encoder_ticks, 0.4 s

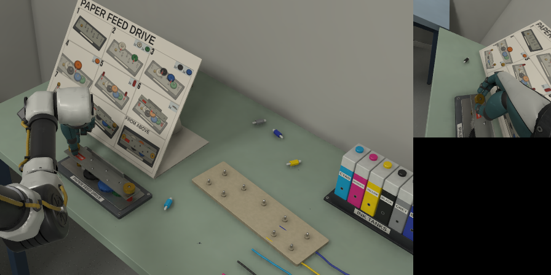R joints 24 21 71 20 -58 -2, 568 -405 55, 2 -1 -100, 100 -8 2, 25, tips 13 27 124, 23 67 125, 6 67 125, -10 41 66, -21 39 59. Torso joints 444. Base. Camera -628 -332 1042, 74 -24 -63, -28 -96 5
2322,2286,2854,2277,1393,2022,25,13,27,124,23,67,125,6,67,125,-10,41,66,-21,39,59,444,0,0,2048

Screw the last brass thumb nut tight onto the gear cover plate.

2322,2286,2855,2277,1393,2022,4,16,43,120,23,54,123,6,54,122,-10,41,64,-21,39,57,444,0,0,2048
